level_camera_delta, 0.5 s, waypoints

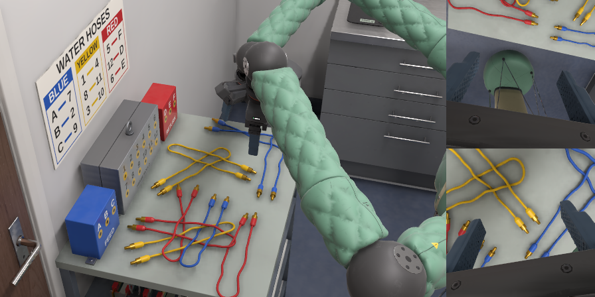R 53 1034 1440, -14 97 22, 84 0 54, 87. L 83 851 1097, -3 99 17, 22 -16 96, 90. Base. Camera 1238, 0 63 78, 100 -1 0

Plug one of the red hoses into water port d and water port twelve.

R428558401513538506466 L573523448527502502490 B500500500
